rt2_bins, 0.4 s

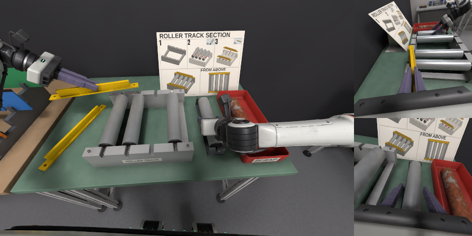R 511 -117 837, 75 7 -65, 9 -100 0, 70. L 571 348 950, 23 -75 -63, -96 -29 0, 9. Base. Head 2 49. Camera 148 3 1253, 66 2 -75, 4 -100 0

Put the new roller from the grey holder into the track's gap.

0 128 128 126 128 128 128 219 128 128 128 128 128 128 254 128 128 128 128 128
